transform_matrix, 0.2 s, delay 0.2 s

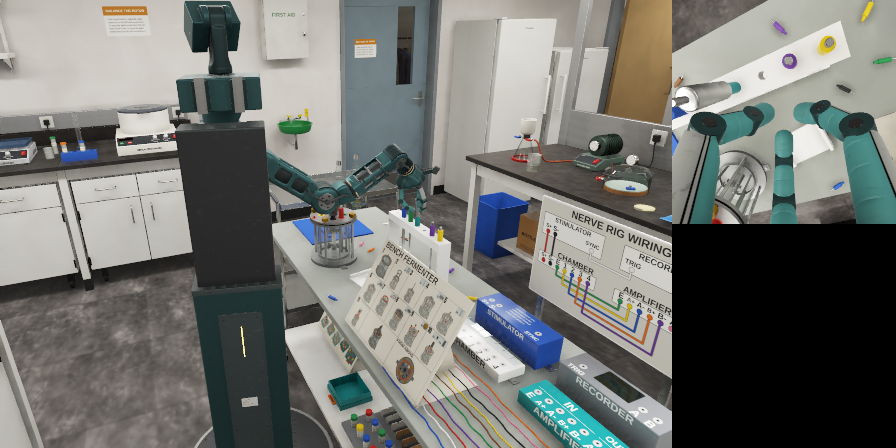R 226 -612 287, 7 -28 -96, -76 60 -23, 21, tips 0 -19 153, 17 10 153, -16 9 153. Base. Camera -1282 -107 875, 91 -13 -38, -15 -99 -2
matrix: -0.641 -0.764 0.074 0.226 -0.749 0.602 -0.278 -0.612 0.168 -0.234 -0.958 0.287; gripper: 0.021; thumb: 0.000 -0.019 0.153; index: 0.017 0.010 0.153; middle: -0.016 0.009 0.153
base: 0.000 0.000 0.000

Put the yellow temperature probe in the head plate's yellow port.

matrix: -0.631 -0.770 0.090 0.174 -0.755 0.585 -0.296 -0.675 0.175 -0.255 -0.951 0.265; middle: -0.017 0.009 0.153
